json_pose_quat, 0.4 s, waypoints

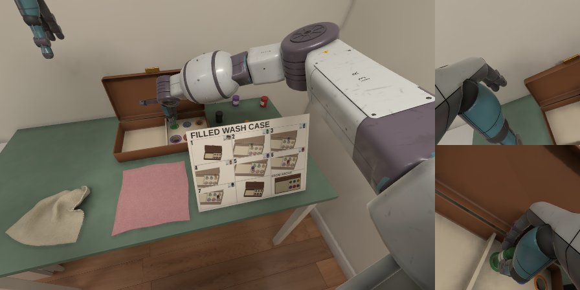R 898 -96 85, 2 0 -100, 98 -18 2, 18, tips 22 38 153, 30 76 154, 5 77 154. L 850 171 476, 0 0 -100, -100 0 0, 119, tips 22 14 152, 30 -130 154, 6 -130 154. Base. Head -23 48. Camera 182 -31 654, 62 -26 -74, -39 -92 0
{"right": {"position": [0.898, -0.096, 0.085], "rotation": [0.006, 0.768, 0.640, 0.007], "gripper": 0.018, "thumb": [0.022, 0.038, 0.153], "index": [0.030, 0.076, 0.154], "middle": [0.005, 0.077, 0.154]}, "left": {"position": [0.850, 0.171, 0.476], "rotation": [0.001, -0.707, 0.707, 0.000], "gripper": 0.119, "thumb": [0.022, 0.014, 0.152], "index": [0.030, -0.130, 0.154], "middle": [0.006, -0.130, 0.154]}, "base": [0.000, 0.000, 0.000], "head": [-0.402, 0.836]}

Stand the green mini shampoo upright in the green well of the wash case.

{"right": {"position": [0.898, -0.096, 0.073], "gripper": 0.004, "thumb": [0.023, 0.054, 0.148], "index": [0.029, 0.064, 0.150], "middle": [0.006, 0.070, 0.152]}, "left": {"position": [0.851, 0.171, 0.477], "rotation": [0.000, -0.708, 0.707, 0.000]}}
